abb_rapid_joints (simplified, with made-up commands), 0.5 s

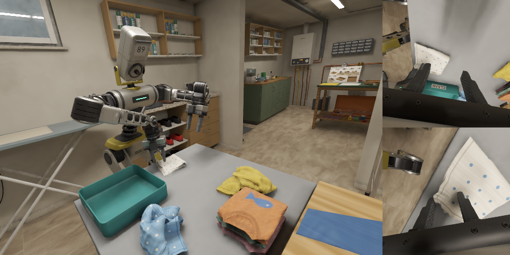R joints 99 36 -120 132 73 -64 155, 307 -107 30, 9 6 -99, 83 55 10, 43. L joints 76 28 -64 98 91 -94 -32, 433 38 171, -6 -34 -94, 98 -18 0, 60. Torso joints 339. Base. Camera 926 -660 460, -56 77 -31, 82 56 -7
T_ROB_R: MoveAbsJ [99.5,36.0,-119.9,132.2,73.1,-64.2,155.2], v10, fine, tool0;
T_ROB_R: g_MoveTo 42.7;
T_ROB_L: MoveAbsJ [76.5,27.9,-63.8,98.1,91.4,-94.1,-32.1], v10, fine, tool0;
T_ROB_L: g_MoveTo 60.0;
Set_torso [338.8];
Set_base [0.0,0.0,0.0];

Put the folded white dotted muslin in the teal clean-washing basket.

T_ROB_R: MoveAbsJ [99.5,36.4,-120.2,132.7,75.3,-65.2,154.2], v30, fine, tool0;
T_ROB_R: g_MoveTo 51.8;
